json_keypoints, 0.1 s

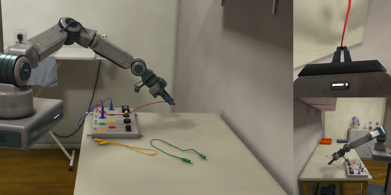R 583 504 93, 68 17 -71, -1 97 22, 10. Camera 747 -1270 605, -15 95 -27, 99 17 4
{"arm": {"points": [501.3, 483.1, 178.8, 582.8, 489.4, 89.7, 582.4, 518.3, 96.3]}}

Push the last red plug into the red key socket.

{"arm": {"points": [484.3, 458.9, 220.3, 556.9, 475.2, 125.6, 558.5, 494.1, 132.3]}}
